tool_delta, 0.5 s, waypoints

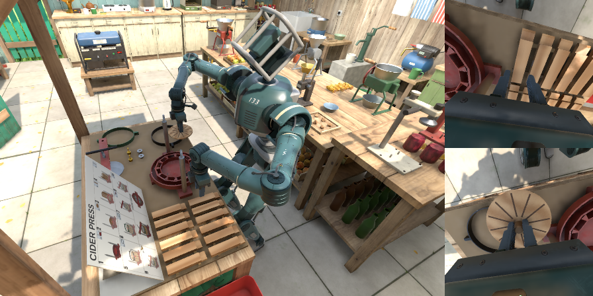R -197 732 1035, 2 100 2, 43 1 -90, 17. L -60 750 625, -2 100 1, 42 2 -91, 36. Base. Camera 846, 3 64 77, 100 -5 0

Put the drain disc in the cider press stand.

R504622492499497501483 L499500525498501499500 B500500500
